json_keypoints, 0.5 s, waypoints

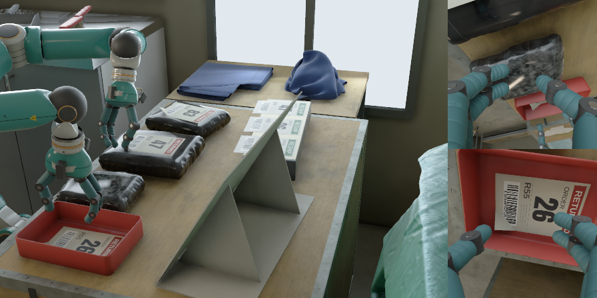R 613 -219 94, -15 0 -99, 96 23 -14, 70, tips 0 -44 145, 12 43 146, -12 43 147. L 559 55 112, 6 -44 -90, 96 -21 17, 30, tips 0 24 145, 12 -23 147, -12 -23 146. Base. Camera 1290 -990 713, -35 82 -45, 92 38 -3
{"right": {"points": [630.9, -218.4, 213.0, 570.1, -228.9, 100.7, 656.4, -208.4, 87.8], "thumb": [0.0, -44.0, 145.4], "index": [11.5, 42.6, 146.4], "middle": [-11.5, 42.8, 146.7]}, "left": {"points": [551.3, 108.0, 219.4, 582.5, 50.1, 116.0, 534.8, 60.5, 107.7], "thumb": [0.0, 24.0, 145.4], "index": [11.5, -22.8, 146.8], "middle": [-11.5, -22.6, 146.1]}, "base": [0.0, 0.0, 0.000]}

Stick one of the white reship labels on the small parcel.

{"right": {"points": [611.5, -207.5, 222.9, 571.6, -229.3, 103.1, 629.3, -160.4, 105.1], "thumb": [0.0, -44.2, 145.3], "index": [11.5, 43.1, 146.4], "middle": [-11.5, 42.9, 146.8]}, "left": {"points": [581.8, 161.0, 232.9, 618.0, 110.3, 127.4, 587.0, 145.8, 111.4], "thumb": [0.0, 24.3, 145.4], "index": [11.5, -23.2, 146.9], "middle": [-11.5, -22.9, 146.2]}}
